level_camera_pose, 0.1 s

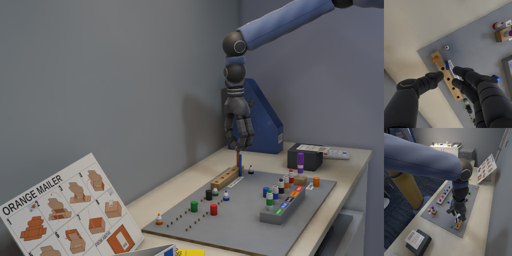R 152 471 1735, 3 100 -5, 54 -5 -84, 18, tips 0 -21 177, 15 20 178, -15 20 178. Base. Camera 603, -1 23 97, 100 3 0
R538618684503600495554495416018t500500500i500500500m500500500 B500500500

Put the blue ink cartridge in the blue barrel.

R538619684503600495554495416018
